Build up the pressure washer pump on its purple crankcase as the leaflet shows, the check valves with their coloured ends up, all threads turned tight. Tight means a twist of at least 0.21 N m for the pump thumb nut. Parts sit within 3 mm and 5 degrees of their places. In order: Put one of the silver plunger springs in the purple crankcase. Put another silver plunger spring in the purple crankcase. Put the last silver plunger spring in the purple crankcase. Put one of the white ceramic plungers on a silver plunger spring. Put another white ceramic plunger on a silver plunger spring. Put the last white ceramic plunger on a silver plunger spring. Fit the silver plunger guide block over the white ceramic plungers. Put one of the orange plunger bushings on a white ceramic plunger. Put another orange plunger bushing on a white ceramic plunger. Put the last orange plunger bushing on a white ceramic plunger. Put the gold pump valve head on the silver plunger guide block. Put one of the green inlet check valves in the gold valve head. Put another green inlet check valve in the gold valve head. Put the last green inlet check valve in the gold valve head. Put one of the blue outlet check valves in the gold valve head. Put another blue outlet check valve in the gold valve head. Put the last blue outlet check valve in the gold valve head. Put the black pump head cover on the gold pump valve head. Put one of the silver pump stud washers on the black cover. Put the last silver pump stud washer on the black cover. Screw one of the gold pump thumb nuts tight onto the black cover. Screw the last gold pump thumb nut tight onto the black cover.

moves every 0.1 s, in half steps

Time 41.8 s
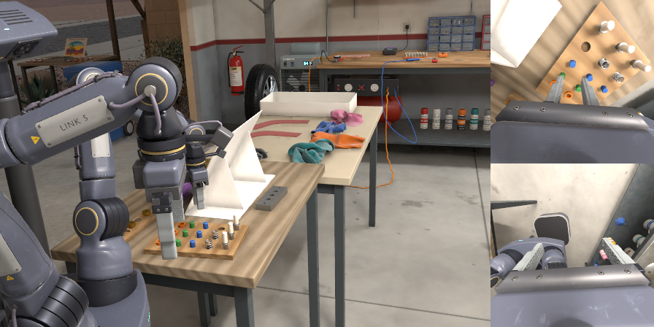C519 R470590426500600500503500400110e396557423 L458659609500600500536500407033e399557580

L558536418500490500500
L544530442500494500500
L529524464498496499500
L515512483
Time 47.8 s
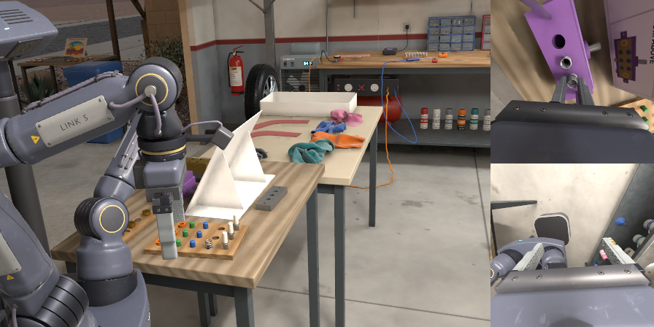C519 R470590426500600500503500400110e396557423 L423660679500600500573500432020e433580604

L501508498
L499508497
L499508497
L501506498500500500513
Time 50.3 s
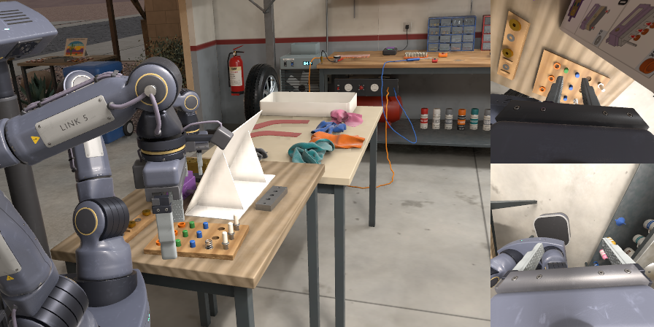C519 R470590426500600500503500400110e397557423 L453639622500600501599500513033e388560584

L525550387500452500500
L524556389498454499500
L525560396498460499500
L527562400498464499500
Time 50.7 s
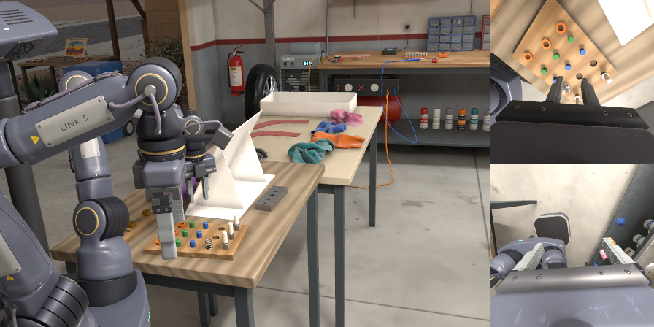C519 R470590426500600500503500400110e396557423 L458651598500600501589500545033e389559583

L528562410498468499500
L526562422500472500500
L518554446500480500500
L511538469498488499500
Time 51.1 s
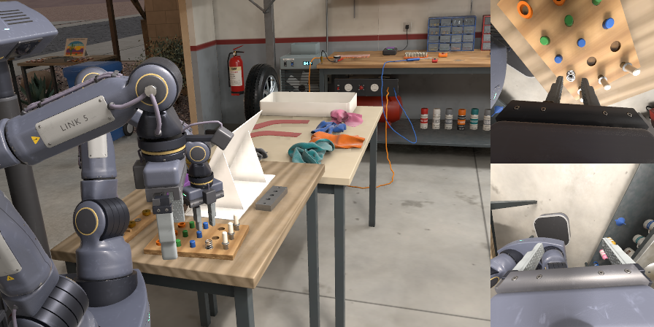C519 R470590426500600500503500400110e396557423 L463664582500600501579500562033e402557579

L505522487
hold
L501500498
hold
L501500498
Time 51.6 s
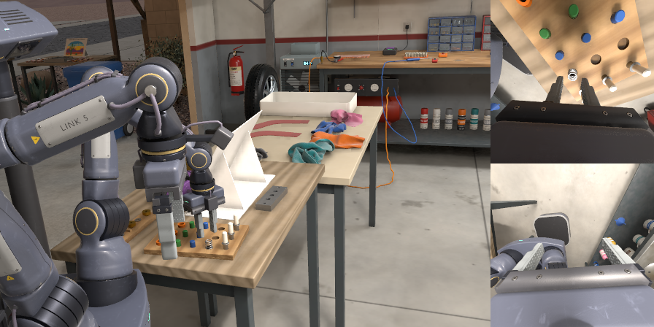C519 R470590426500600500503500400110e396557423 L464667581500600500577500563033e405557577

L501512498
L501524498
L501530498
L501528498
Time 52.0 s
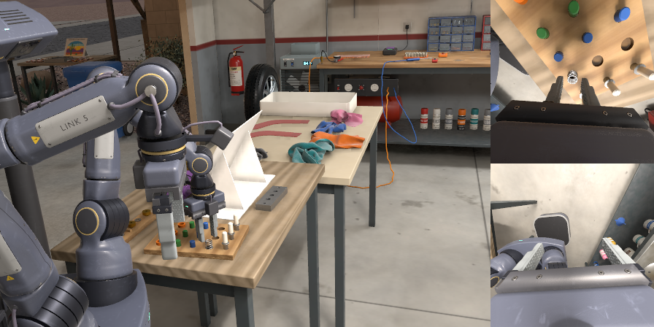C519 R470590426500600500503500400110e396557423 L464671581500600500577500563033e410557576

L501520498
L501512498
L501506498
hold
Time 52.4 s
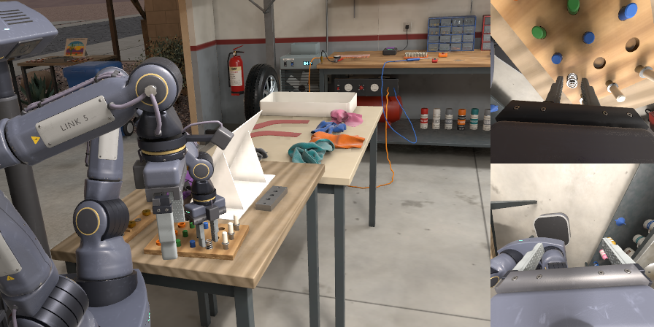C519 R470590426500600500503500400110e396557423 L464674581500600500577500563033e413557575

hold
L501500498500500500467
hold
hold
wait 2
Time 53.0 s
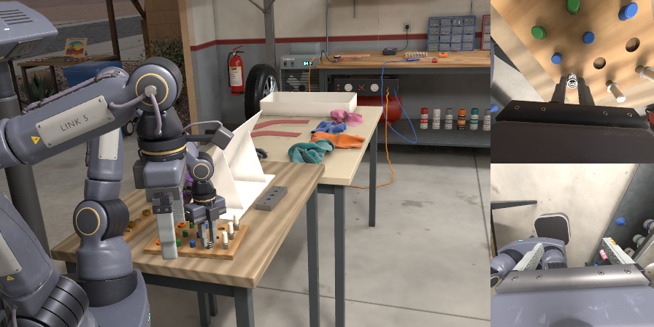C519 R470590426500600500503500400110e396557423 L464674581500600500577500563020e413557575

hold
hold
hold
L498476499
L499450502500498500500
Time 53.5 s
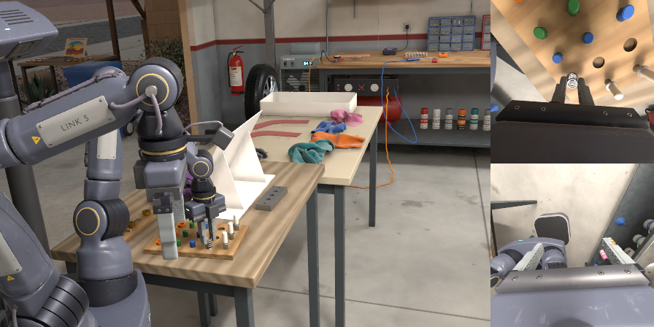C519 R470590426500600500503500400110e396557423 L464671581500600500577500564020e411557576

L495426516500494500500
L489414533502488501500
L481416559500478500500
L476426583499470502500
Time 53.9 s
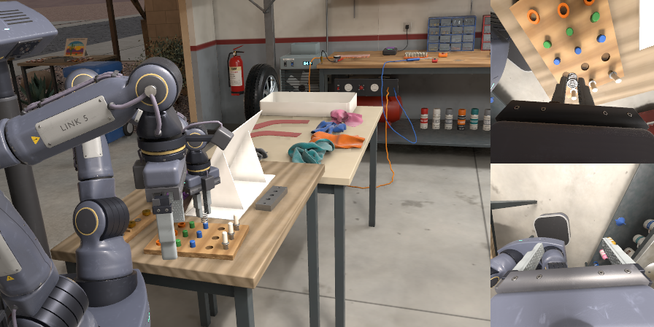C519 R470590426500600500503500400110e397557423 L461653591501600500569500573020e394558582

L470444601501464503500
L468456609502458501500
L466468612502452501500
L466478615502448501500
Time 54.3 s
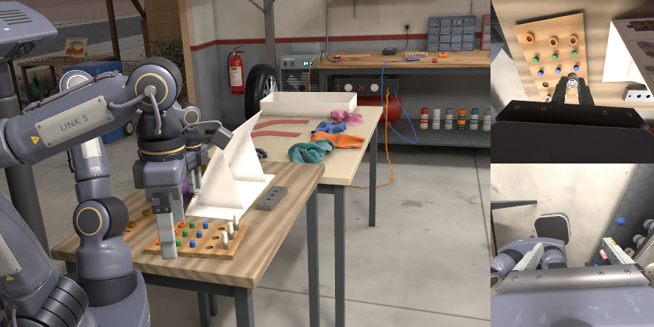C519 R470590426500600500503500400110e396557423 L454645614500600500542500591020e388559582

L467486618502444501500
L465490617502442501500
L466496615500442500500
L464500618500440500500e628504497
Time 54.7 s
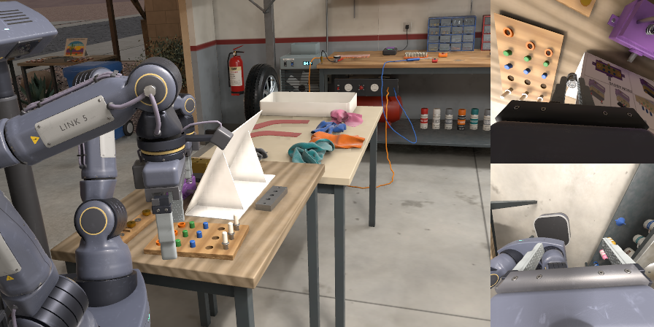C519 R470590426500600500503500400110e396557423 L446643640500600499498501600020e402557579

L464504618502442501500
L469506614504444500500
L466512615503446499500
L465516617502448501500
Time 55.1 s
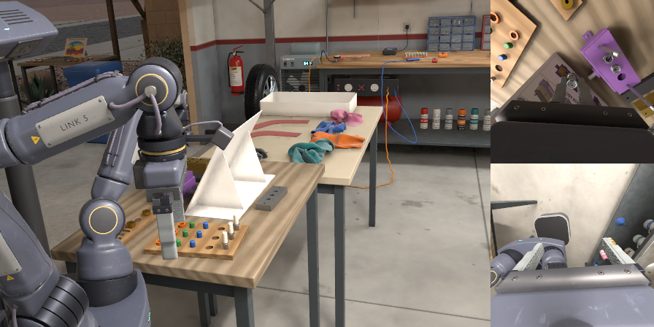C519 R470590426500600500503500400110e396557423 L438645666500600500458500591020e428566588

L466522615500452500500
L467526611501458498500
L467528602503464499500
L475530585503472499500
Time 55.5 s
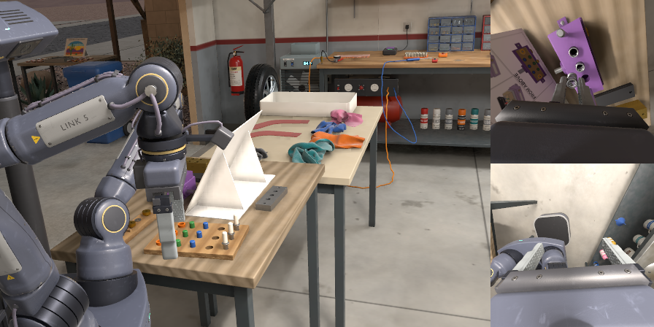C519 R470590426500600500503500400110e396557423 L431651690499600500433500574020e434585609

L483532560500480500500
L490528532500486500500
L498514511
hold
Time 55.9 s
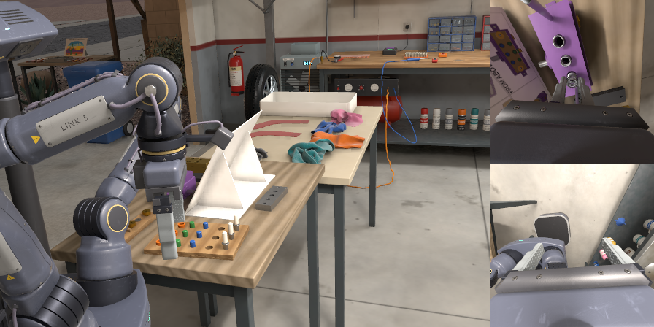C519 R470590426500600500503500400110e396557423 L429656696500600499427500568020e431596618

hold
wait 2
L501500498
L501502498
L501506498
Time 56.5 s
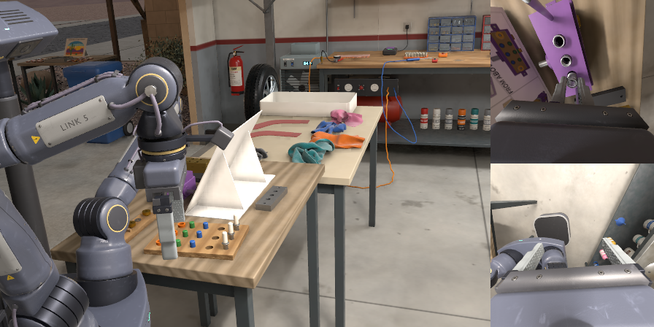C519 R470590426500600500503500400110e396557423 L429656696500600500427500568020e431596618

L501508498
L501510498
L499510497
L499510497
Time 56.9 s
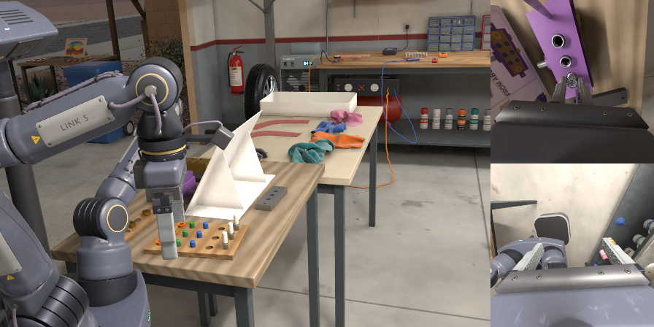C519 R470590426500600500503500400110e396557423 L429658696500600500427500568020e432596618

L501510498
L501510498
L499510497
L499510497
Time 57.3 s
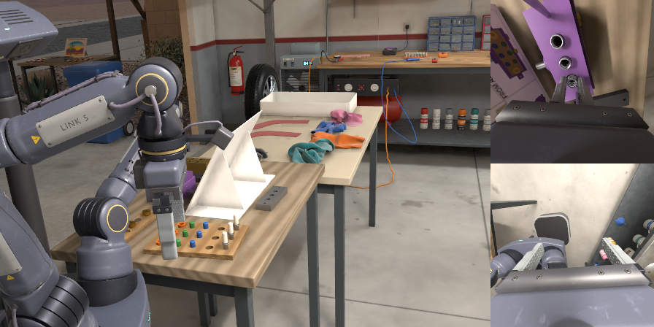C519 R470590426500600500503500400110e396557423 L429661696500600500427500568020e432597618

L501508498500500500513
L501504498
hold
hold
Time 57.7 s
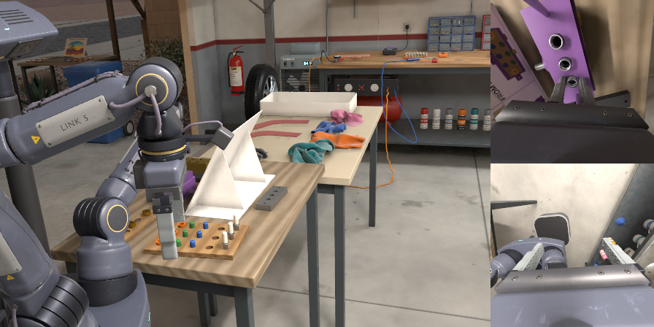C519 R470590426500600500503500400110e396557423 L429662696500600499427500568031e432597618

hold
hold
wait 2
L501476494
L505454487500502500492
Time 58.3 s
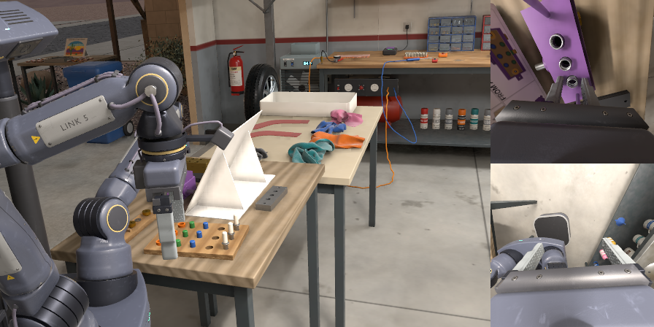C519 R470590426500600500503500400110e396557423 L429661696500600499427500568033e432597618

L515440463500506500500
L527440435500508500500
L533446406500514500500
L529454385500520500500
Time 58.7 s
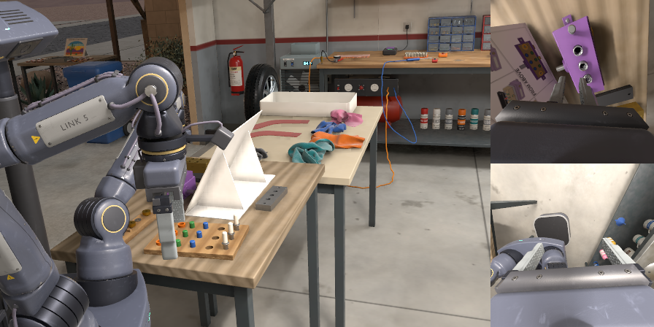C519 R470590426500600500503500400110e396557423 L434648683500600500432500573025e435582605

L521466375500524500500
L514474371499526502500
L512480370499528502500e395418414
L515486369499532502500e344438442
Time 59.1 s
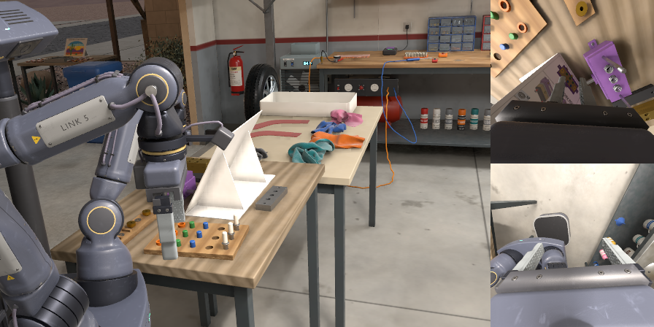C519 R470590426500600500503500400110e397557423 L438642656500600500447500585025e421561583

L520490372499534502500
L530494371500536500500
L543498381500534500500
L559504386499532502500
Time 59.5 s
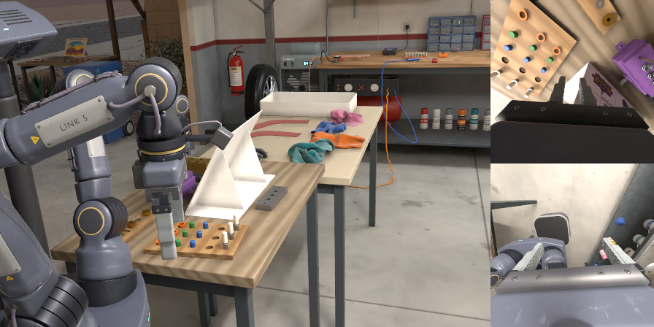C519 R470590426500600500503500400110e397557423 L444641629500600501472499596025e388559581

L577510399499532502500
L594518412498532499500
L610528433498530499500
L614536454500526500500
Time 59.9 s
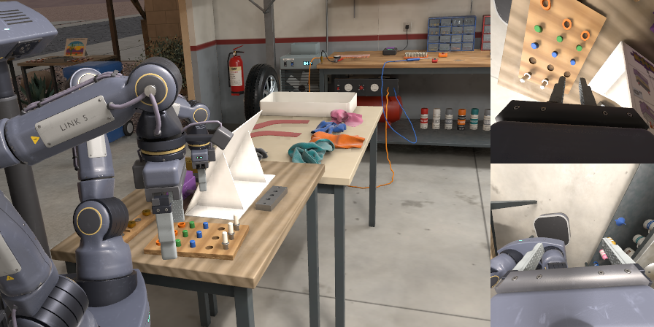C519 R470590426500600500503500400110e396557423 L464645611500600500495500600025e399557580

L606546470500522500500
L586552484498516499500
L558550493498512499500
L530540497501508498500
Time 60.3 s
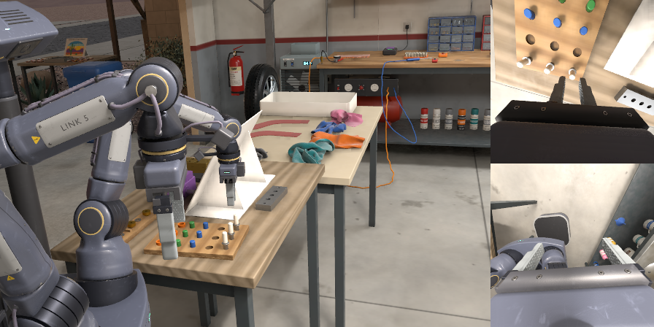C519 R470590426500600500503500400110e396557423 L482656606499600500509500600025e423559575

L509522501
hold
hold
hold
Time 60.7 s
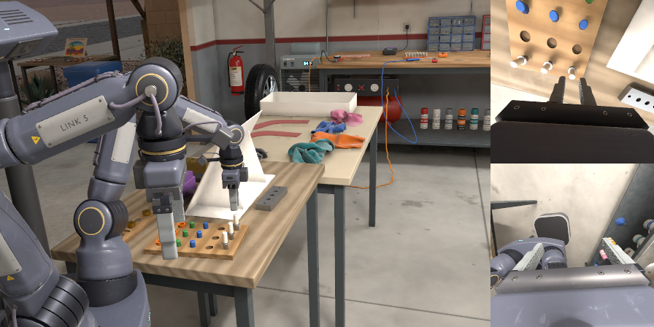C519 R470590426500600500503500400110e396557423 L484659607500600500510500600025e425559575

hold
L501514498
L502530497
L501534498
